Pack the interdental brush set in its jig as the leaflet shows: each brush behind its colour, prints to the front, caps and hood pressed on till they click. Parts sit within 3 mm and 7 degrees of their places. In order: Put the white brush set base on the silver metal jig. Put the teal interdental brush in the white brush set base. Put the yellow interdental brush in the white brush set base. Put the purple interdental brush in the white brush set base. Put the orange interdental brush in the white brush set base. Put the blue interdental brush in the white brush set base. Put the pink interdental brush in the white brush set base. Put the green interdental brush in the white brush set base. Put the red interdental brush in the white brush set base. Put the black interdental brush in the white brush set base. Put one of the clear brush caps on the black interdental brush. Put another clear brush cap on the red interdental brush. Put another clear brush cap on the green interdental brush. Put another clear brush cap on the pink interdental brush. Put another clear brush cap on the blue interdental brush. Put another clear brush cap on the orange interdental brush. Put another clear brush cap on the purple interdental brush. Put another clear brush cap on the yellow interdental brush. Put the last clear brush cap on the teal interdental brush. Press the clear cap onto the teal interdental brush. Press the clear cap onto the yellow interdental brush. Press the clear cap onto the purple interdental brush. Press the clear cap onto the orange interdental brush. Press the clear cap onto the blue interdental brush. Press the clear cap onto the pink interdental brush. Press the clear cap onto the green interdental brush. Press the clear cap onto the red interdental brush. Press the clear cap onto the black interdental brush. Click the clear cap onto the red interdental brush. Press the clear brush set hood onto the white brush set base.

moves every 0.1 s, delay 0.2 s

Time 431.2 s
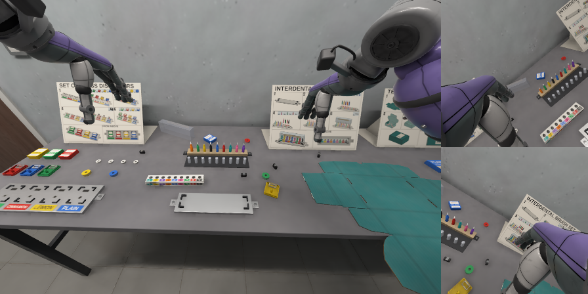C538 R557548334500600500516500599096t515488623i521606624m504606625r487607622e601539266 L437533330500600500484500401096t515512623i521394624m504394625r487393622e383528270 E508537

hold
B500502501
B499506502
B498512505
B496518507
B495524509
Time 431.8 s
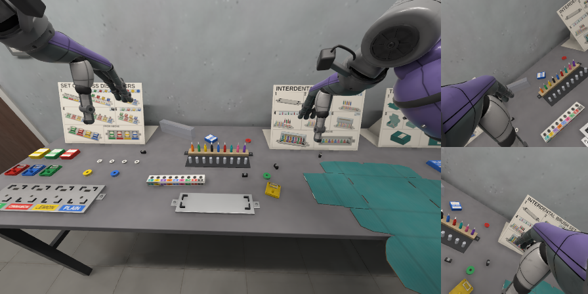C538 R557548334500600500516500599096t515488623i521606624m504606625r487607622e601539266 L437533330500600500484500401096t515512623i521394624m504394625r487393622e383528270 E508537

B495528511
B494532513
B494534514
B493535514
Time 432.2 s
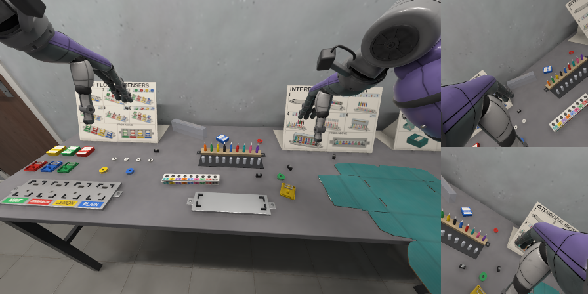C538 R557548334500600500516500599096t515488623i521606624m504606625r487607622e603539265 L437533330500600500484500401096t515512623i521394624m504394625r487393622e385528271 E508537

B493536514
B493535514
B494533514
B494531513
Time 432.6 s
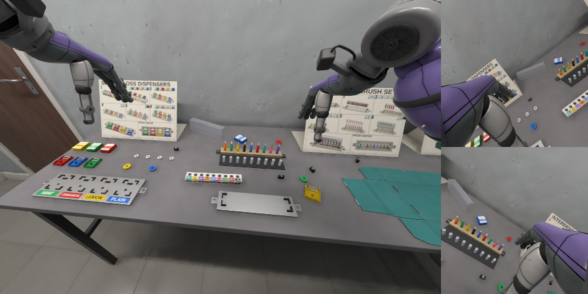C538 R557548334500600500516500599096t515488623i521606624m504606625r487607622e603539266 L437533330500600500484500401096t515512623i521394624m504394625r487393622e385528271 E508537

B495527511
B496523509
B497518507
B498512505
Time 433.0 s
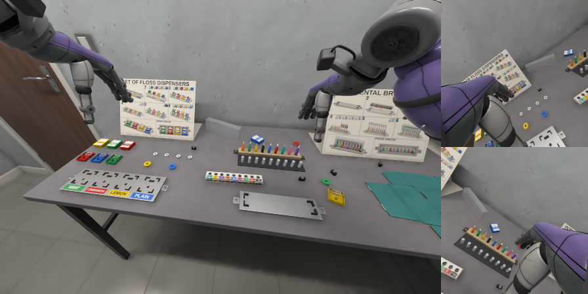C538 R557548334500600500516500599096t515488623i521606624m504606625r487607622e603539266 L437533330500600500484500401096t515512623i521394624m504394625r487393622e385528270 E508537

hold
hold
hold
hold
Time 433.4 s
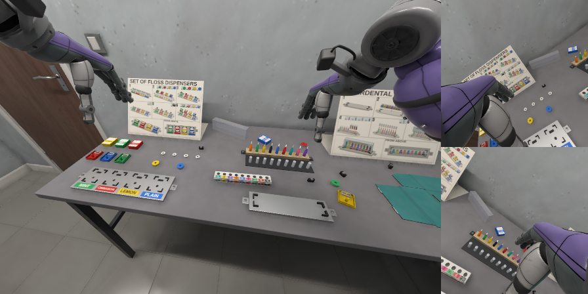C538 R557548334500600500516500599096t515488623i521606624m504606625r487607622e601539266 L437533330500600500484500401096t515512623i521394624m504394625r487393622e383528270 E508537

hold
hold
hold
hold
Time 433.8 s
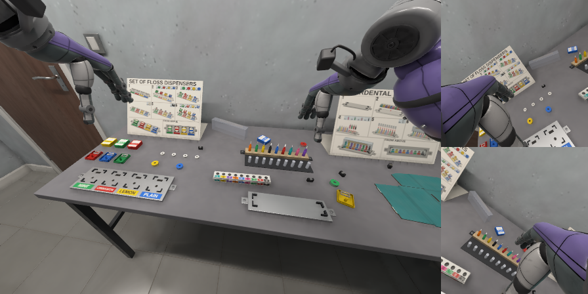C538 R557548334500600500516500599096t515488623i521606624m504606625r487607622e601539266 L437533330500600500484500401096t515512623i521394624m504394625r487393622e383528270 E508537

E488503
E461508
E428515
E401520
E392523
E404520
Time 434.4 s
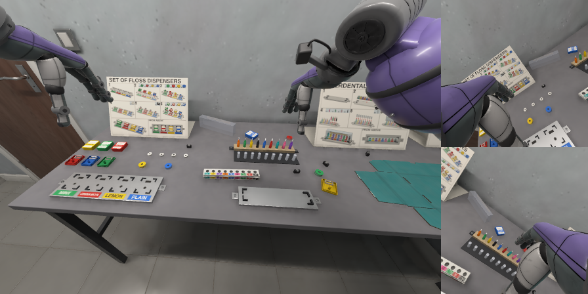C539 R543547341500600500503500600096t515488623i521606624m504606625r487607622e595538279 L424533322500600500497500400096t515512623i521394624m504394625r487393622e378527255 E501539

E435514
hold
hold
hold
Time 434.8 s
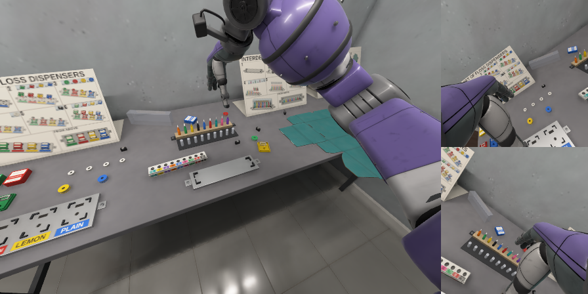C544 R494545350500600500463500593096t515488623i521606624m504606625r487607622e566537315 L393531285500600500537500407096t515512623i521394624m504394625r487393622e377526205 E477544

hold
hold
hold
Rt500501501i500499501m500498500r500498500 L499500492
Rt500507501i500493501m500493500r500493500 L499500481
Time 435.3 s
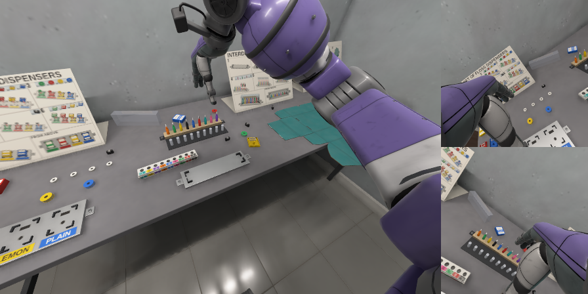C545 R488545350500600500458500591096t515488623i521606624m504606625r487607622e562536318 L390531280500600500542500409096t515512623i521394624m504394625r487393622e379525200 E475545

Rt500511501i500488501m500488500r500488500 L498500468
Rt500514501i500486501m500488500r500488500 L497500459
Rt500513500i500488500m500488500r500488500 L497500455
Rt500512500i500489500m500488500r500488500 L498499458
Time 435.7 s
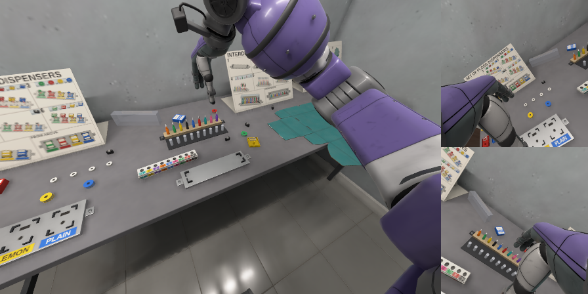C545 R488545350500600500458500591085t515497624i521595626m504597625r488597622e562536318 L390531270500600500542500409096t515512623i521394624m504394625r487393622e379526192 E475545

Rt500505500i500498500m500498500r500494500 L498500466
Rt501519499i500490500m500494500r500495500 L498500478
Rt500502500i500498500 L499500489
Rt500511499i500493499m500494499
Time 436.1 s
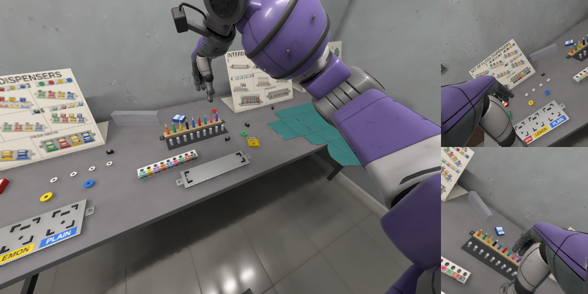C545 R488545350500600500458500591062t515509624i521585626m504587625r488585622e562536319 L388531254500600500542500409096t515512623i521394624m504394625r487393622e384526173 E475545

Rt499493500i500502500m500499500
Ri500502500
hold
R499500499499500501500
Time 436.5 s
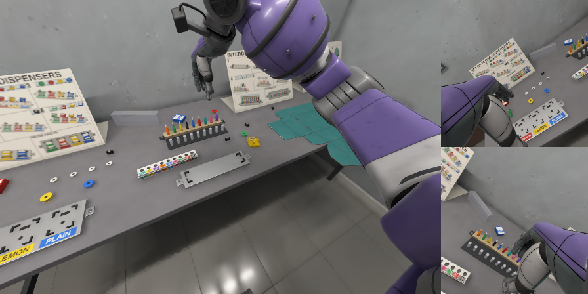C545 R488545350500600500458500591050t515516624i521580625m504582625r488583622e562536318 L388531252500600500542500409096t515512623i521394624m504394625r487393622e385526170 E475545

R497502497498500502500
R494504495495500505500
R490505492492501507500e500503500
R487505489489502510500e503504499
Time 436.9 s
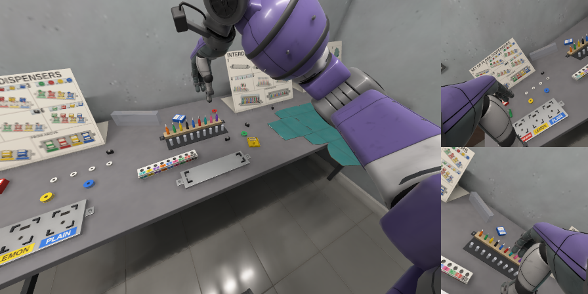C545 R487546349498600498458501591056t514511624i521582626m504582625r488583622e562537318 L388531252500600500542500409096t515512623i521394624m504394625r487393622e385526170 E475545

R485505485487502512500e502504499
R483505482483503514500e502507499
R480504479479504516500e501508499
R479501477476505518500e503509498
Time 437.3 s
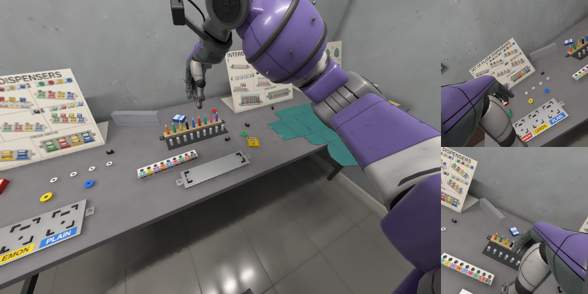C545 R481548343482596481460510591056t515511624i521582626m504582625r488583622e563538318 L388531252500600500542500409096t515512623i521394624m504394625r487393622e385526170 E475545

R479497474472507519500e505511497
R479492472467508520500e504512497
R479486473462509520500e504512497
R481479474456510520500e505514496
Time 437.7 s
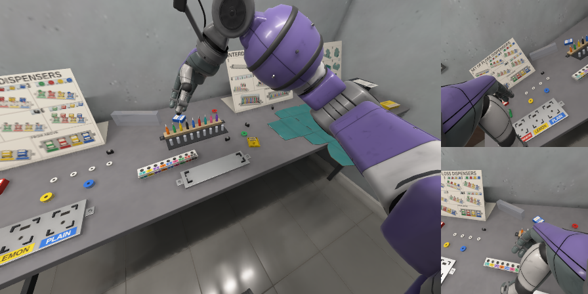C545 R470547332455575451462533586056t515511624i521582626m504582625r488583622e564542317 L388531252500600500542500409096t515512623i521394624m504394625r487393622e385526170 E475545

R484472478452511518500e504514496
R488466484448512517500e505515495
R492461492443512516500e506517494
R497459502439510514500e506516494
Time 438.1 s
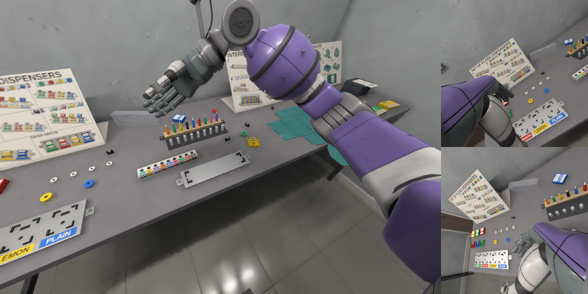C545 R462535320431517429458571557056t515511624i521582625m504582625r488583622e565548316 L388531252500600500542500409096t515512623i521394624m504394625r487393622e385526170 E475545

R502459514434508512500e506516493
R508461525430507511500e507516492
R512468535429504510500e507516492
R513476543426500509500e505517492
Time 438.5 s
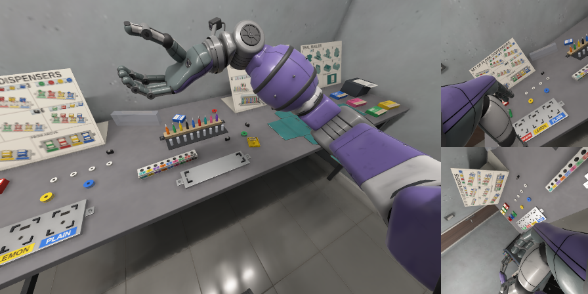C545 R461514324426446460446583488056t515511624i521582625m504582625r488583622e567554314 L388531252500600500542500409096t515512623i521394624m504394625r487393622e385526170 E475545

R508487546424496509500e501516493
R498500543423492508500e496514495
R483516536422489506500e490513498
R467534526419486504500e484512500
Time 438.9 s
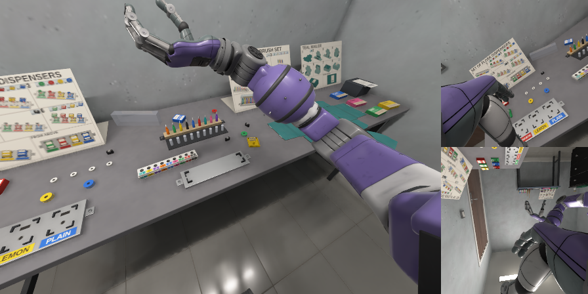C545 R465505345435432533439521424056t515511624i521582625m504582625r488583622e569560310 L388531252500600500542500409096t515512623i521394624m504394625r487393622e385526170 E475545

R454551511420485500500
R448564495422484495500
R447576479422484490500
R452580464426486486500
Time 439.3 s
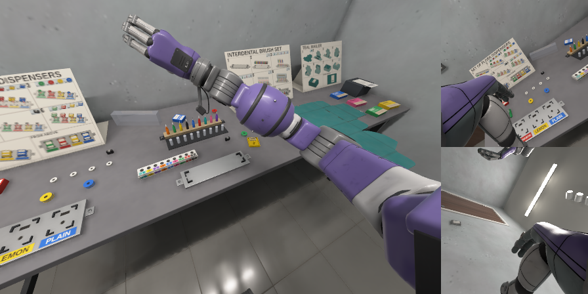C545 R450524355425496566455430445056t515511624i521582625m504582625r488583622e563565310 L388531252500600500542500409096t515512623i521394624m504394625r487393622e385526170 E475545

R459580452430490481500
R470571449441494477500e478501502
R484556458456499476500e481494505
R496540475471504475500e484488507
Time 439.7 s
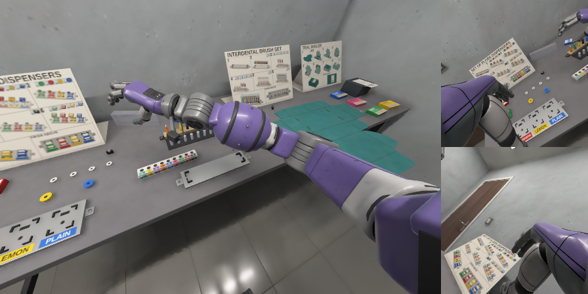C545 R431560338425563517441423524056t515511624i521582625m504582625r488583622e554568311 L388531252500600500542500409096t515512623i521394624m504394625r487393622e385526170 E475545

R504529489483508475500e485484508
R509520500490510476500e487481508
R513512506495512479500e488482508
R516508509497513480500e489482507
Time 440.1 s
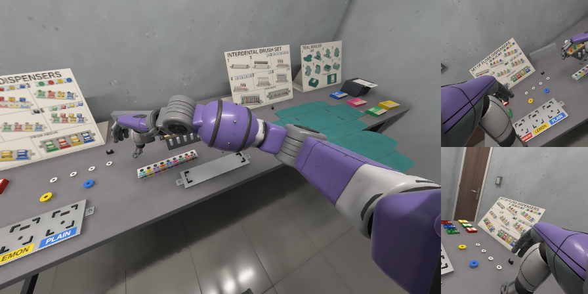C545 R431577328451587492424462553056t515511624i521582625m504582625r488583622e546564313 L388531252500600500542500409096t515512623i521394624m504394625r487393622e385526170 E475545

R517505510498514482500e489483506
R517502510499513484500e490483505
R517500509501513485500e491486504
R516498508501512487500e492486504
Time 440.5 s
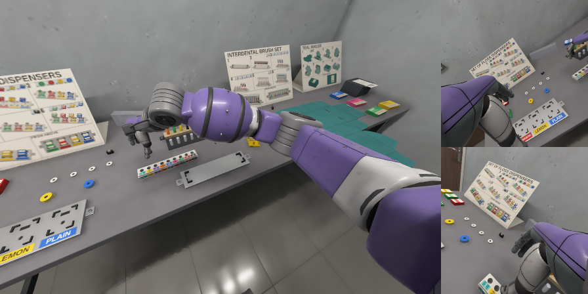C545 R438581331475597494429486569056t515511624i521582625m504582625r488583622e542557316 L388531252500600500542500409096t515512623i521394624m504394625r487393622e385526170 E475545

R515497507501511490500
R514497507501510491500
R511497505502508493500
R509496504502507494500
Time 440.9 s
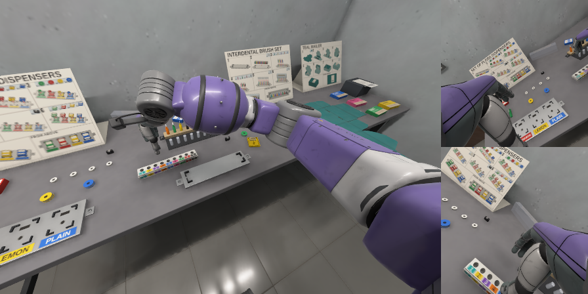C545 R446580335491600498441497581056t515511624i521582625m504582625r488583622e539551318 L388531252500600500542500409096t515512623i521394624m504394625r487393622e385526170 E475545

R507497503501505495500
R504498502500504497500
R502499501
hold
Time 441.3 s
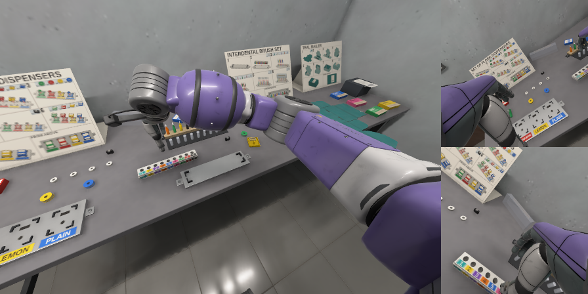C545 R450579336500600500449500586056t515511624i521582625m504582625r488583622e537548318 L388531252500600500542500409096t515512623i521394624m504394625r487393622e385526170 E475545

hold
hold
R500510499
R500521499
R500534500e505513497
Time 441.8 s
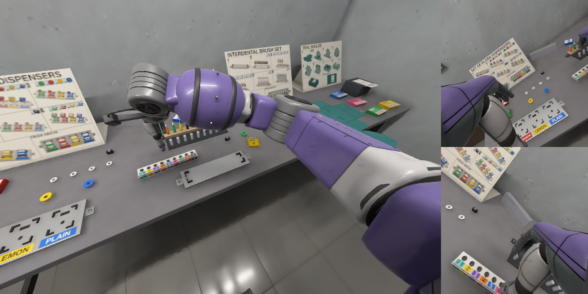C545 R450579337500600500450500587056t515511624i521582625m504582625r488583622e537548318 L388531252500600500542500409096t515512623i521394624m504394625r487393622e385526170 E475545

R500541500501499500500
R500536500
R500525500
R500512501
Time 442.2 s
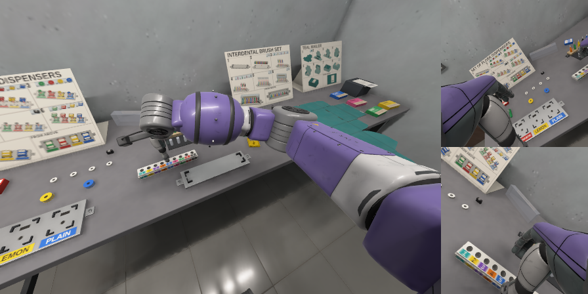C545 R450594336500600500449500586056t515511624i521582625m504582625r488583622e538554317 L388531252500600500542500409096t515512623i521394624m504394625r487393622e385526170 E475545

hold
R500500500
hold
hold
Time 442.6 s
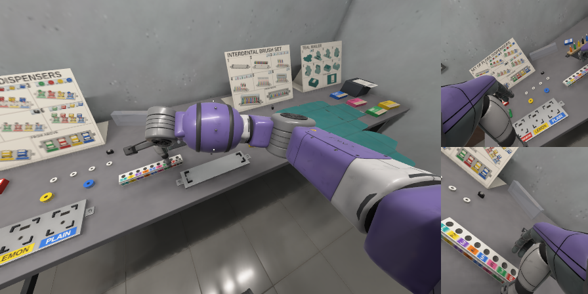C545 R450599337500600500449500586056t515511624i521582625m504582625r488583622e539557316 L388531252500600500542500409096t515512623i521394624m504394625r487393622e385526170 E475545

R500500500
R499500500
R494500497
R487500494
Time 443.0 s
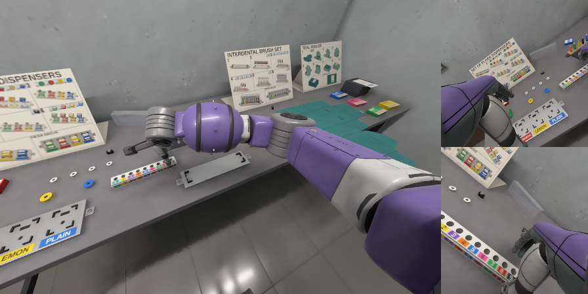C545 R450599336500600500449500586056t515511624i521582625m504582625r488583622e539557316 L388531252500600500542500409096t515512623i521394624m504394625r487393622e385526170 E475545

R479500490
R474500487500501500500
R476500488
R481500491
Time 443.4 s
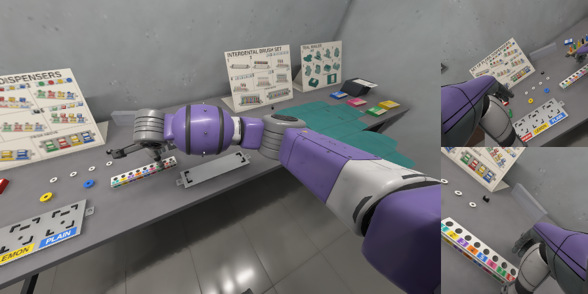C545 R444599333500600500449500586056t515511624i521582625m504582625r488583622e534558315 L388531252500600500542500409096t515512623i521394624m504394625r487393622e385526170 E475545

R491500496500500500500e491496499
hold
R500500500
hold
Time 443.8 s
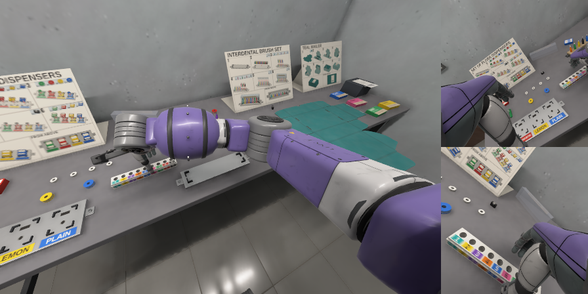C545 R437599330500600500450500586056t515511624i521582625m504582625r488583622e525557314 L388531252500600500542500409096t515512623i521394624m504394625r487393622e385526170 E475545

hold
R500505500
R501510500
R501514501
R501515501
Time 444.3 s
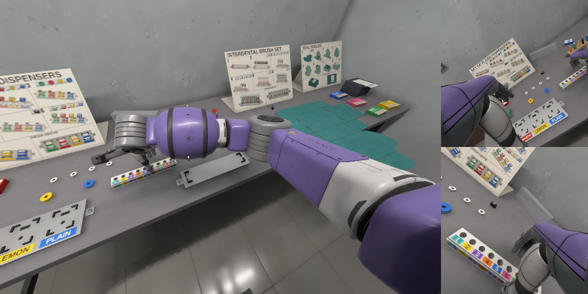C545 R437599330500600500450500586056t515511624i521582625m504582625r488583622e525557314 L388531252500600500542500409096t515512623i521394624m504394625r487393622e385526170 E475545

R501513501
R500510501
R500507500
hold
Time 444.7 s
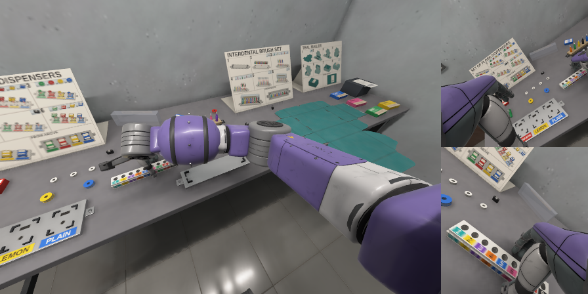C545 R438605331500600500450500586056t515511624i521582625m504582625r488583622e526560313 L388531252500600500542500409096t515512623i521394624m504394625r487393622e385526170 E475545

hold
hold
Rt500506500i500495500m500495500r500495500
hold
Ri500495500m500495500r500495500
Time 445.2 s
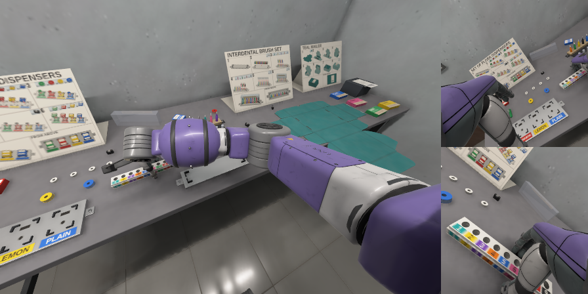C545 R438607331500600500450500586056t515511624i521582626m504582625r488583622e526561312 L388531252500600500542500409096t515512623i521394624m504394625r487393622e385526170 E475545

Rt500504500i500495500m500495500r500495500
Rt500504500i500495500m500495500r500495500
Ri500495500m500495500r500495500
Rt500504500i500494500m500495500r500495500
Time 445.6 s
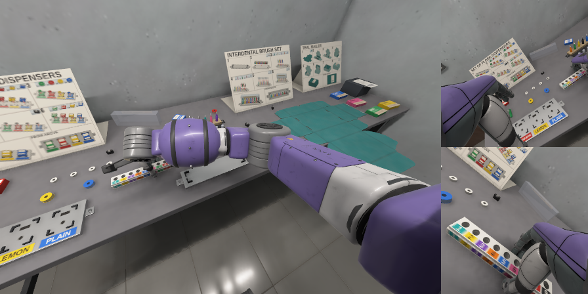C545 R438607331500600500450500586043t515518624i521575626m504575625r488576622e526561312 L388531252500600500542500409096t515512623i521394624m504394625r487393622e385526170 E475545

Rt500504500i500494500m500495500r500495500
Rt500504500i500494500m500495500r500495500
Rt500499500i500500499m500495500r500495500
Rt500503499i500497499m500499499r500494500
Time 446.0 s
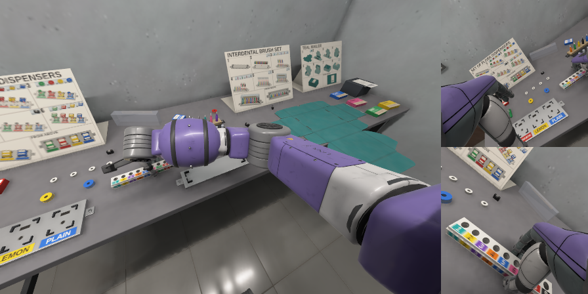C545 R438607331500600500450500586034t515521624i521570626m504569625r488569622e526561312 L388531252500600500542500409096t515512623i521394624m504394625r487393622e385526170 E475545

Rt501511498i500494499m500499499
Rt502519496i500490498m500498499r500498499
Rt501520496i500490498m500497499r500497499
R500496500i499489497m500496499
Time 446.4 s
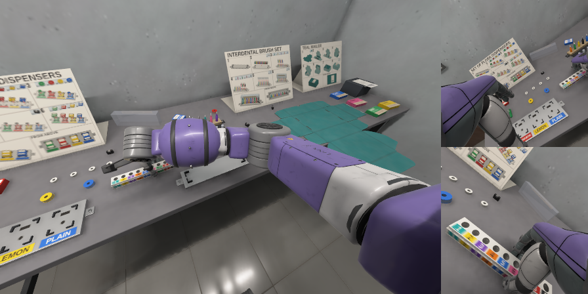C545 R438607331500600500450500586033t515520624i521568626m504568625r487565622e526561312 L388531252500600500542500409096t515512623i521394624m504394625r487393622e385526170 E475545

R501488500
R509480501499500500500
R525477502
R540481503498501499500e535490510
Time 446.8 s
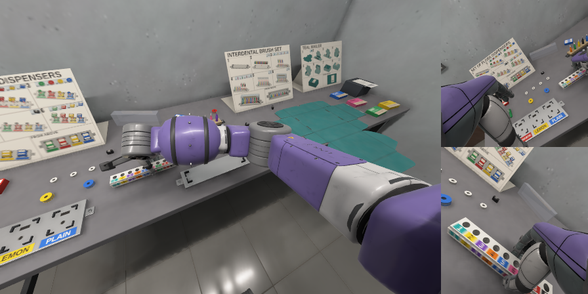C545 R438604331500600500450500586031t515522624i521568626m504567625r487565622e526560313 L388531252500600500542500409096t515512623i521394624m504394625r487393622e385526170 E475545

R549487503497501497500e543491509
R552494503496501497500e546494505
R554499503495501497500e549496501
R556500503495501497500e550495498
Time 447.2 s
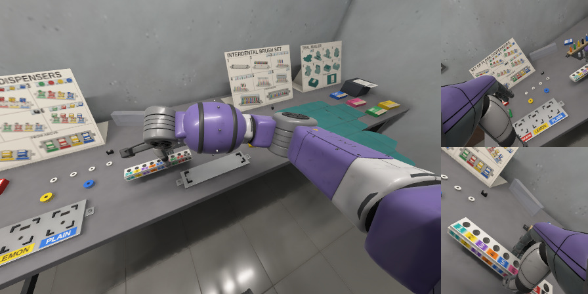C545 R455597331502600497450504587031t515522624i520568626m504567625r487565622e540557316 L388531252500600500542500409096t515512623i521394624m504394625r487393622e385526170 E475545

R556501503496501496500e550494495
R554501503496501497500e549493491
R551501502497501498500e547492488
R542503502e539493488
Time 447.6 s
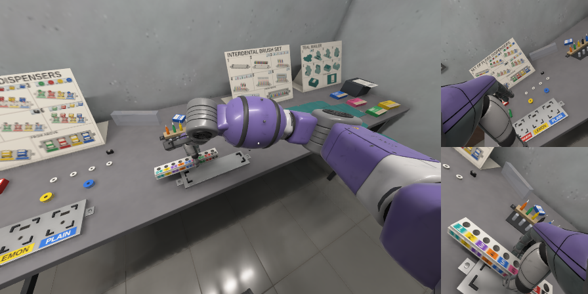C545 R479596332506599491452510587031t515522624i520568626m504567625r487565622e561555315 L388531252500600500542500409096t515512623i521394624m504394625r487393622e385526170 E475545

R529506501499500499500
R514506500t499518496
R505504500
hold
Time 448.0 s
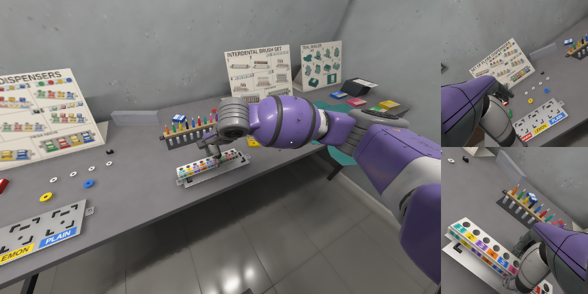C545 R494598332507599489453513587031t515522624i520568626m504567625r487565622e577552310 L388531252500600500542500409096t515512623i521394624m504394625r487393622e385526170 E475545

hold
hold
R500504501500499501500
R500508501501498501500
R500509501501499501500
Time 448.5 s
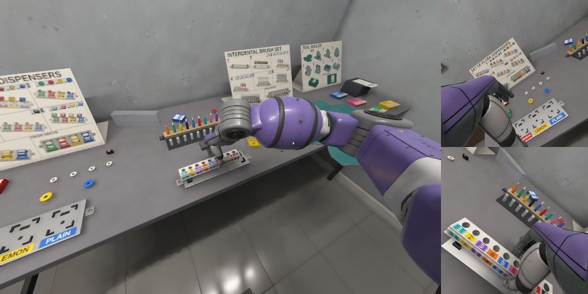C545 R495599332507599489453513587031t515522624i520568625m504567625r487565622e579552309 L388531252500600500542500409096t515512623i521394624m504394625r487393622e385526170 E475545

R500506500
R498503499
R496502498
R497502499500500501500
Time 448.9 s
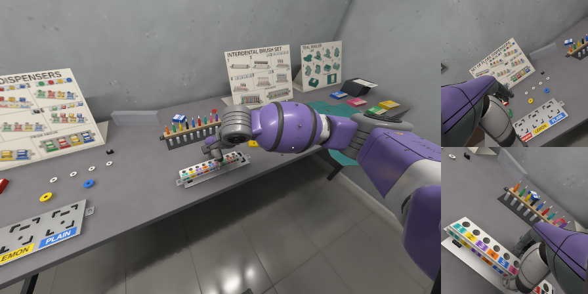C545 R495602333506599490451512587031t515521624i520568625m504567625r487566622e580553308 L388531252500600500542500409096t515512623i521394624m504394625r487393622e385526170 E475545

R499502501499500502500
R499501504
R499500505501500501500
R499501503504500502500
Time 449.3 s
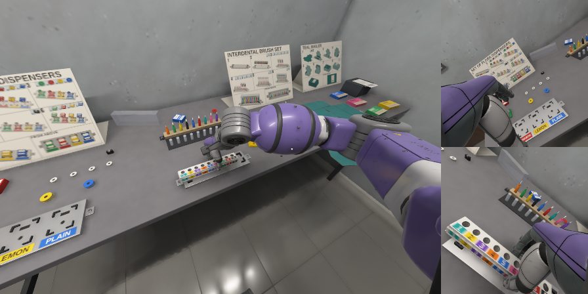C545 R494603333504599489451511587031t514521624i520568625m504567625r487566622e579554308 L388531252500600500542500409096t515512623i521394624m504394625r487393622e385526170 E475545

R501502499507500503500i500489497m500497499r501495498
R503503497508500503500
R503503496507500503500
R502503497504500502500
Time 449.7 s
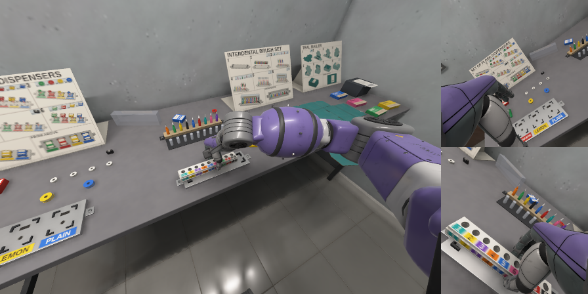C545 R494603334501600496451504587031t514521624i521567625m504567625r487566622e581555307 L388531252500600500542500409096t515512623i521394624m504394625r487393622e385526170 E475545

R501503498r500496499
hold
hold
R500499499
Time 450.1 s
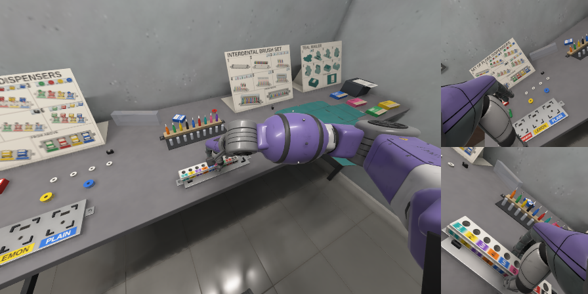C545 R494604333499600502451498587031t514522624i521568625m504567625r487566622e583556306 L388531252500600500542500409096t515512623i521394624m504394625r487393622e385526170 E475545

R501495499
R501493501497500498500
R501492502494500496500
R500491501493500495500
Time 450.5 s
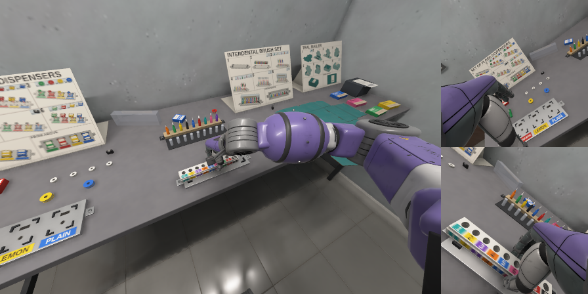C545 R494602333499600501451499587031t514521624i521568625m504567625r487566622e583555306 L388531252500600500542500409096t515512623i521394624m504394625r487393622e385526170 E475545

R501492500493500495500
R500495500
hold
hold
